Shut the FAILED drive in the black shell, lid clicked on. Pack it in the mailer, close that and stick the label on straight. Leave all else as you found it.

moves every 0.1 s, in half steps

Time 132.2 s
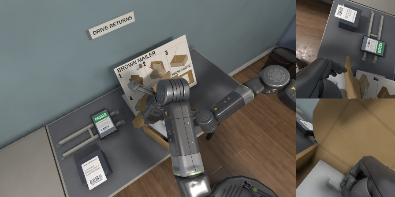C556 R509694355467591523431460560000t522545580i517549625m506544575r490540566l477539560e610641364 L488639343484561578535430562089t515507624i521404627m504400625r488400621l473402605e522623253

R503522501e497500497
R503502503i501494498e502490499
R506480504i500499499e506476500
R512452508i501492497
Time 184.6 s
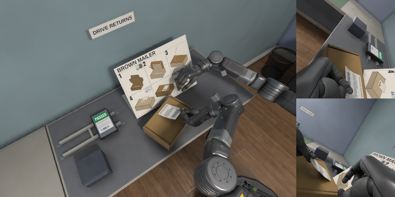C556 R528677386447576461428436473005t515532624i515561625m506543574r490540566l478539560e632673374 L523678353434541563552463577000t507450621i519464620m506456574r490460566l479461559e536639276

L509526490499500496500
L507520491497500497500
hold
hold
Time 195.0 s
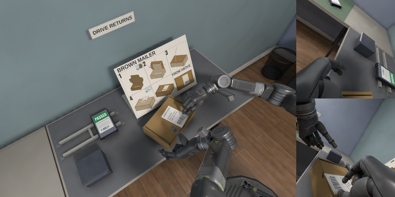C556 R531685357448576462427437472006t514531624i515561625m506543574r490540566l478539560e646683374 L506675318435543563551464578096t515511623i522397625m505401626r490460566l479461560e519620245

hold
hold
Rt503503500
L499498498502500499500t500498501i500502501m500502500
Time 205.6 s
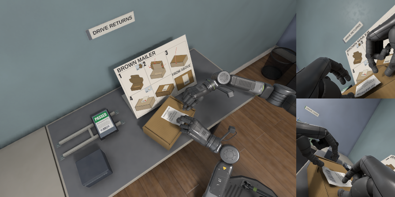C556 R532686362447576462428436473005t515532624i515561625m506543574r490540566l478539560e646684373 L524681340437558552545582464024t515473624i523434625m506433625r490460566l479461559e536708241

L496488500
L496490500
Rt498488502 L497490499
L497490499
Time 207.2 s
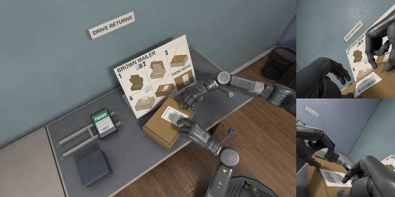C556 R532685362447576462428436473005t515532624i515561625m506543574r490540566l478539560e646684373 L523684339436557552544582464023t514471624i523434625m506433625r490460566l479461559e536709238

L482504515t501501500e494492507
Rt499489502 L486500518
L494500519t500503500
L505498519t500503500
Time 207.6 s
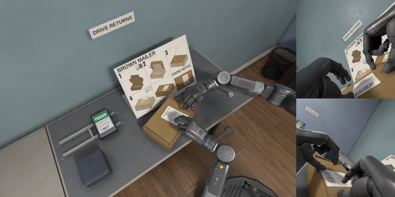C556 R532685362447576462428436473005t515532625i515561625m506543574r490540566l478539560e646684373 L521684343436557552544582464023t515471624i523434625m506433625r490460566l479461559e536708240

L512498521t500504501
L517496522
Rt498489501 L516498520t501504501
L513498517
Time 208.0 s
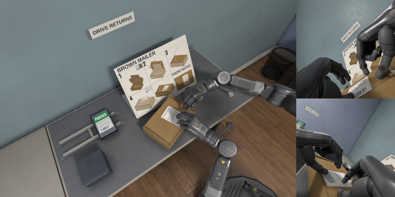C556 R532685362447576462428436473005t515532625i515561625m506543574r490540566l478539560e646684373 L524684347436557552544582464024t514472624i523434625m506433625r490460566l479461559e538708245

L508498510
L504498505
hold
Rt498490501 Lt501504501
hold
L501498497
Rt499490502 L500492496
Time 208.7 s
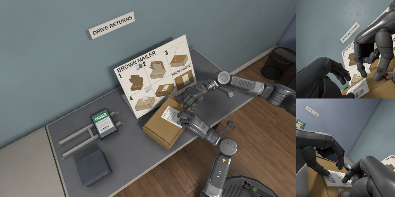C556 R532686362447576462428436473005t515532624i515561625m506543574r490540566l478539560e646684373 L525684348436557552544582464025t515473625i523434625m506433625r490460566l479461559e539708246

L498486490t501504500
Rt499491502 L499484481e490494491
L504488471t500499500e490498485
L506496466t500497500
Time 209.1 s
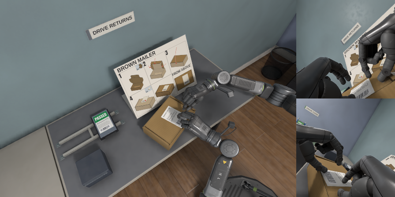C556 R532686362447576462428436473005t515532624i515561625m506543574r490540566l478539560e646684373 L525682345436557552544582464028t516476625i523434625m506433625r490460566l479461559e538707245

Rt498491502 L506504466
L502508471
L500512477
L495512487
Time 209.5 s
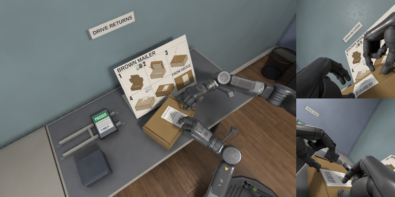C556 R532685362447576462428436473005t515532624i515561625m506543574r490540566l478539560e646684373 L526683340436557552544582464025t516474625i523434625m506433625r490460566l479461559e537709240

L493508494t499500500
L494504500
L493500503
L493498505
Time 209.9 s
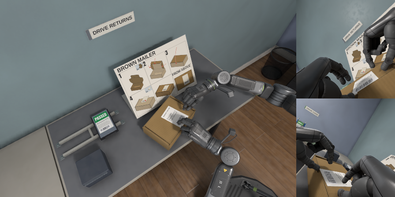C556 R532685362447576462428436473005t515532624i515561625m506543574r490540566l478539560e646684373 L524685340436557552544582464025t515474625i523434625m506433625r490460566l479461559e537710239

L495498504
L496498501
hold
L496498500t501498499
L496498500
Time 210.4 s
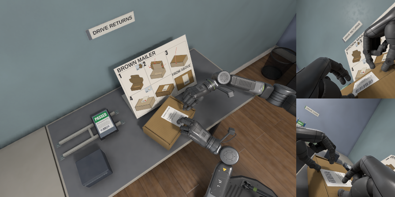C556 R532686362447576462428436473005t515532624i515561625m506543574r490540566l478539560e646684373 L524685340436557552544582464027t515475625i523434625m506433625r490460566l479461559e537709239

L496496501
hold
Lt501496500
Rt499491501 L497496499t501495499
L497494499t501494499
hold
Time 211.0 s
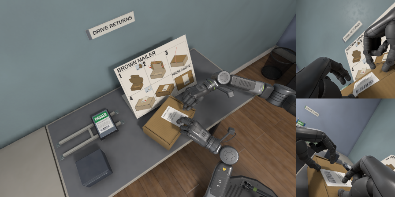C556 R532686362447576462428436473005t515532624i515561625m506543574r490540566l478539560e646684373 L524684340436558552545582464028t515476625i523434625m506433625r490460566l479461559e537709239

L498494501t501493499
L498494501t501493499
Rt499491502 L497494499t501493499
L497492499t502492499
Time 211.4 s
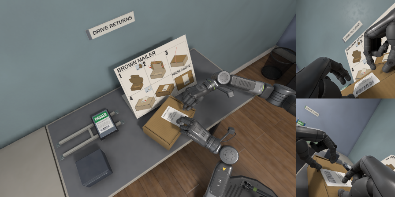C556 R532686362447576462428436473005t515532624i515561625m506543574r490540566l478539560e646684373 L524684340436557552545582464027t515475624i523434625m506433625r490460566l479461559e537709239

hold
L498492501t501492499
hold
L497494499
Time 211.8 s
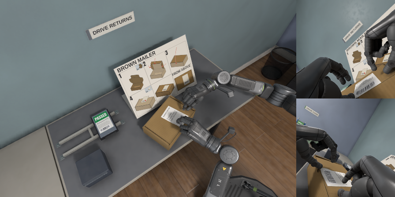C556 R532686362447576462428436473005t515532624i515561625m506543574r490540566l478539560e646684373 L524683340436558552545582464026t515474625i523434625m506433625r490460566l479461559e537709240

L497492499t501492498
hold
L497490499
Lt501491498
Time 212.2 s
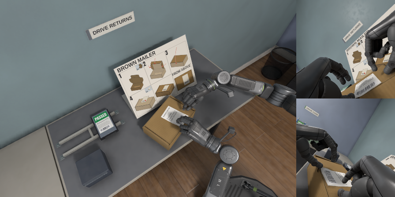C556 R532686362447576462428436473005t515532624i515561625m506543574r490540566l478539560e646684373 L523683340437558552545582464026t515474625i523434625m506433625r490460566l479461559e536708240

L499490498
hold
L498492501
hold
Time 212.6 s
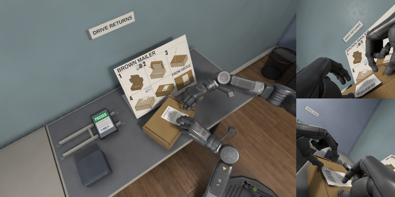C556 R532686362447576462428436473005t515532624i515561625m506543574r490540566l478539560e646684373 L524682340436558551545582463025t515474625i523434625m506433625r490460566l479461559e536708240

hold
L497496499
hold
L497494499t501491498
L497492499
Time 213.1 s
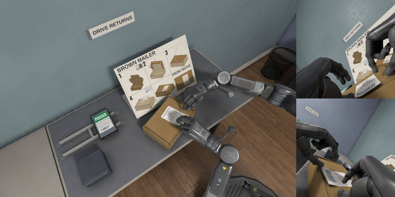C556 R532686362447576462428436473005t515532624i515561625m506543574r490540566l478539560e646684373 L524682341436558551544582463025t515473624i523434625m506433625r490460566l479461559e536708240

L497490499
L497490499e493492503
L496490500
L496490500t501493498
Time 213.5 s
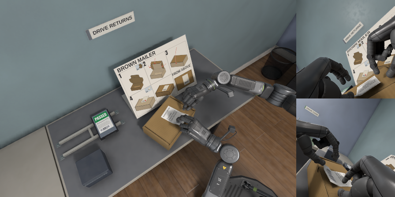C556 R532686362447576462428436473005t515532624i515561625m506543574r490540566l478539560e646684373 L523680341436557551544582464023t515471624i523434625m506433625r490460566l479461559e536707241

L496490500t501494499
L496490501t501495499
L496490501t501496499
L494492500t499498499
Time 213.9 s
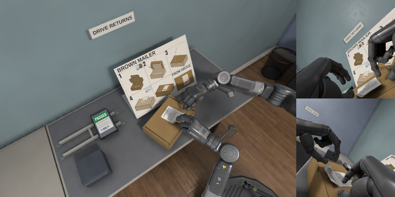C556 R532686362447576462428436473005t515533624i515561625m506543574r490540566l478539560e646684373 L523679341436557552544582464020t517468623i523434625m506433625r490460566l479461559e535707242

L494492500t498500500
L492492501t498500500
L492492501t497500500
L493494503t498501500
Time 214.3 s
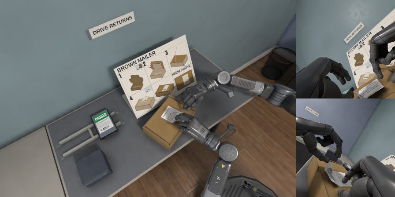C556 R532686362447576462428436473005t515532624i515561625m506543574r490540566l478539560e646684373 L522678342436557552544582464021t515469624i523434625m506433625r490460566l479461559e535706242

L496494501t499503501
L496494501t500503501
L496494501
Lt501501500
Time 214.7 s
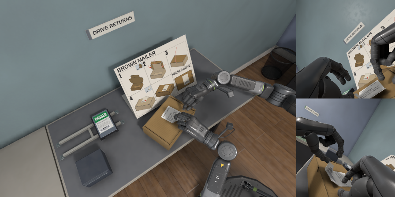C556 R532686362447576462428436473005t515532624i515561625m506543574r490540566l478539560e646684373 L521677343436557552544582464024t514472624i523434625m506433625r490460566l479461559e535705243

hold
hold
hold
hold
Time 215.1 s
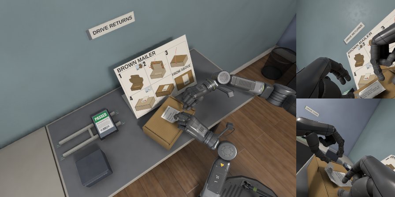C556 R532686362447576462428436473005t515532624i515561625m506543574r490540566l478539560e646684373 L521677343436557552544582464024t515473624i523434625m506433625r490460566l479461559e535705243

L501498497
hold
hold
L497504499
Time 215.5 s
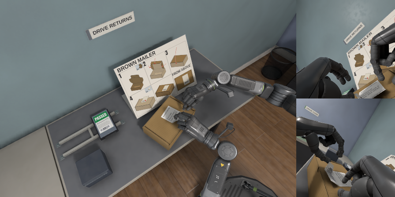C556 R532686362447576462428436473005t515532624i515561625m506543574r490540566l478539560e646684373 L521677343436557552544582464024t515473624i523434625m506433625r490460566l479461559e535705243

L496510501
Rt499490501 L494516502
L494518502
L496518500
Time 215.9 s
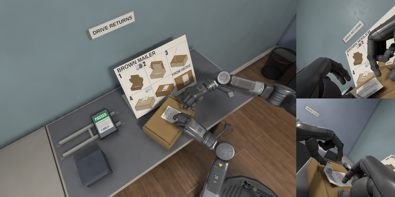C556 R532686362447576462428436473005t515532624i515561625m506543574r490540566l478539560e646684373 L520681343436557552544582464024t515473624i523434625m506433625r490460566l479461559e535706242

L499518498
L501514497
Rt499491502 L503510497
L504504499
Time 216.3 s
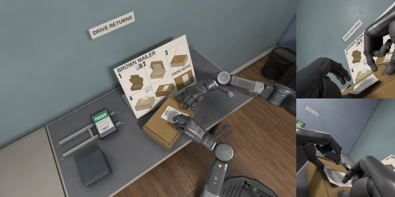C556 R532686362447576462428436473005t515532624i515561625m506543574r490540566l478539560e646684373 L520684343436557552544582464024t515473624i523434625m506433625r490460566l479461559e536708241

hold
L505500502
L507500506
L509498507e500494511
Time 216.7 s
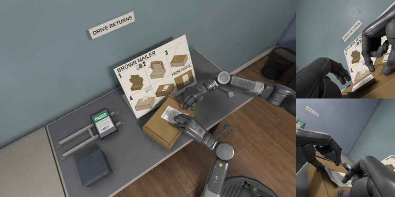C556 R532686362447576462428436473005t515532624i515561625m506543574r490540566l478539560e646684373 L521684344436557552544582464024t515473624i523434625m506433625r490460566l479461559e537708241

L510498509
Rt499491502 L510496509t500501500
L510496509
Rt499492502 L508496510
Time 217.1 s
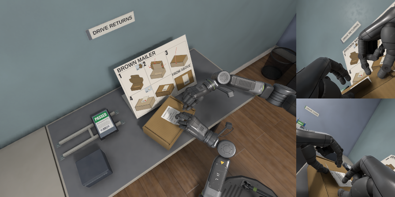C556 R532686362447576462428436473005t515532624i515561625m506543574r490540566l478539560e646684373 L523684347436557552544582464025t515473624i523434625m506433625r490460566l479461559e537707244

L508496510
L507496508
L509494507
Rt499491502 L506496504
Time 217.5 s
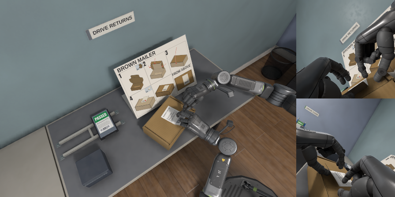C556 R532686362447576462428436473004t515533624i515561625m506543574r490540566l478539560e646684373 L525683349436557552544582464025t515473624i523434625m506433625r490460566l479461559e539707246

L503496503
hold
hold
Rt499490501
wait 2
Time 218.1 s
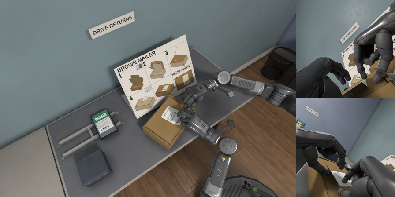C556 R532686362447576462428436473004t515533624i515561625m506543574r490540566l478539560e646684373 L525683349436557552544582464025t515473624i523434625m506433625r490460566l479461559e539707247

L501498497t500495500i500505500m500505500
L502500495
L502502495i500505500m500505500
L502502495t500496500i500505500m500505500
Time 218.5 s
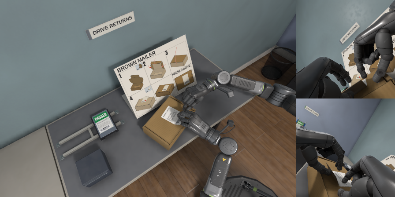C556 R532686362447576462428436473005t515532624i515561625m506543574r490540566l478539560e646684373 L525684349436557552544582464016t515469624i523438625m506438625r490460566l479461559e539707247

L502502495t500496500i500505500m500505500
L502504495t500496500i500506500m500506500
L504504494t500496500i500506500m500506500
L504504494t500496500i500506500m500506500
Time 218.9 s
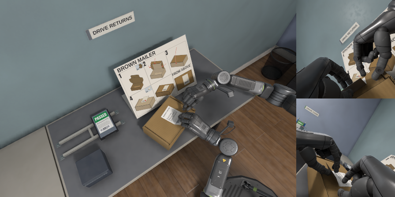C556 R532686362447576462428436473005t515532624i515561625m506543574r490540566l478539560e646684373 L526685348436557552544582464005t515465624i524445626m506445626r490460566l479461559e539708246

Lt500496500i500505500m500505500
L502502495t500496500
Lt500495500
Lt500498499i499504499m500502499
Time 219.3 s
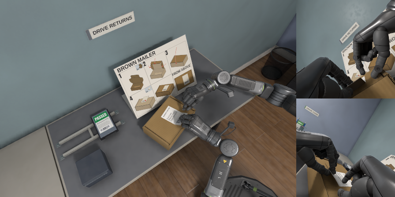C556 R532686362447576462428436473005t515532624i515561625m506543574r490540566l478539560e646684373 L526685348436557552544582464000t515462625i524448626m507449626r490460566l479461559e540709246

Lt500493498i499506498m499505498r500500499l500500499
Lt501488495i498509497m499507496r500500497l501500497
Lt501484494i498509497m499507496
Lr500500497l501499497
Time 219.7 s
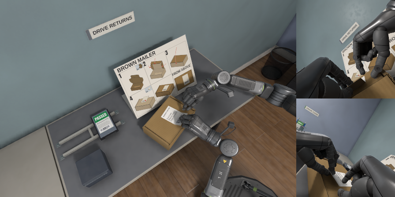C556 R532686362447576462428436473005t515532624i515561625m506543574r490540566l478539560e646684373 L526685348436557552544582464000t515461624i525450626m506450625r490460563l479461557e540709246

Li497508497r500500497l501500498
Ll500500498
Lr500500497l500500498
Ll500500498
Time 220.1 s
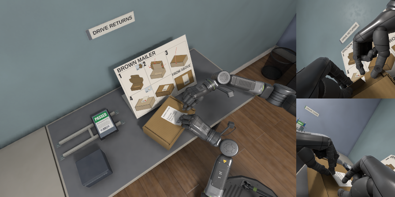C556 R532686362447576462428436473005t515532624i515561625m506543574r490540566l478539560e646684373 L526685348436557552544582464000t515461624i524450626m506451625r490460560l479460554e540709246

L499496498r500499497l500499498
L499492498
L499490498
L499488498r499499499l500499499
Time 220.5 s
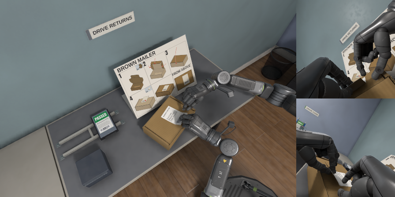C556 R532686362447576462428436473005t515532624i515561625m506543574r490540566l478539560e646684373 L526685348436557552544582464000t515461624i524450626m506451625r490459558l479460552e540708246

L499488498
L497488499
L497488499r500499499l500499499
L497488499
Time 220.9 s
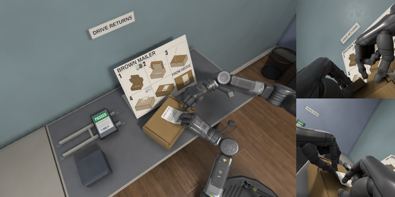C556 R532686362447576462428436473005t515532624i515561625m506543574r490540566l478539560e646684373 L526682348436557552544582464000t515461624i524450626m506451625r490458557l478458551e539708247

L497488499
L496490500
L496490501e493490503
L498492501e493492503
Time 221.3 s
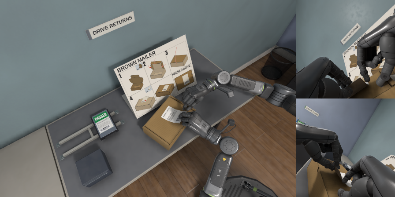C556 R532686362447576462428436473005t515532624i515561625m506543574r490540566l478539560e646684373 L525681349436557552544582464000t515461624i524450626m506451625r490458556l478458551e539706247

L497492499
L497494499
hold
hold
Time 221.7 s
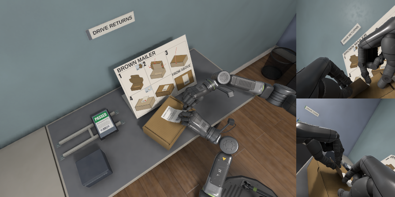C556 R532686362447576462428436473005t515532624i515561625m506543574r490540566l478539560e646684373 L525680349436557552544582464000t515461624i524450626m506451625r490458556l478458551e538706248

hold
L497496499496500495500
L494492502494500489500
L491486504489500483500
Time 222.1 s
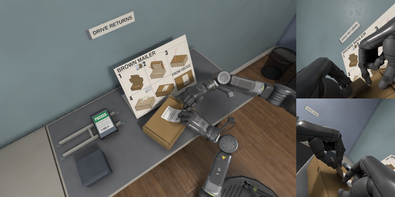C556 R532686362447576462428436473005t515532624i515561625m506543574r490540566l478539560e646684373 L524679349439562550548579462000t515461624i524450626m506451625r490458556l478458551e538705249

L487484505485500478500
L486482508482500475500
L484482508481500473500
L482482509481500471500
